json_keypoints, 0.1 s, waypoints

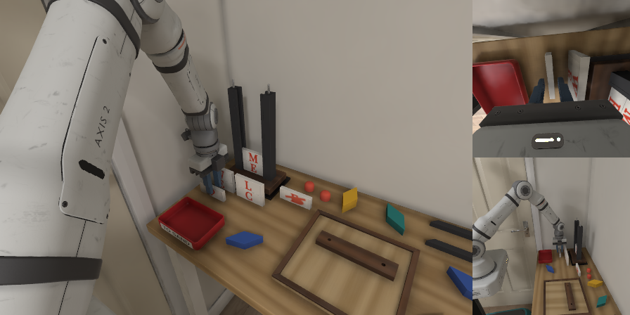R 569 240 41, 0 0 -100, 100 -10 0, 26. Base. Camera 113 -180 526, 68 49 -54, 54 -84 -8
{"arm": {"points": [568.6, 240.1, 161.2, 546.0, 242.2, 41.1, 592.1, 237.6, 41.3]}, "base": [0.0, 0.0, 0.000]}

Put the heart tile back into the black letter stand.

{"arm": {"points": [568.8, 239.8, 161.1, 546.5, 242.3, 40.9, 592.6, 237.6, 41.2]}, "base": [-0.2, 0.0, 0.000]}
